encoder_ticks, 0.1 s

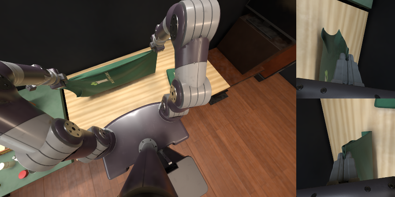R joints 16 -3 38 101 2 14 -108, 485 -307 318, 49 -13 -86, -87 -3 -49, 4. L joints 15 6 22 111 1 11 -107, 484 303 317, 49 13 -86, 87 -4 49, 4. Torso joints 786. Base. Camera -8 -24 835, 32 -15 -94, -42 -91 0
2228,2014,2475,3193,2076,2208,822,4,2222,2113,2299,3313,2061,2168,833,4,786,0,0,2048

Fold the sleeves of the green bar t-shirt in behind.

2237,2016,2484,3211,2072,2219,815,1,2228,2114,2311,3333,2049,2169,843,2,786,0,0,2048
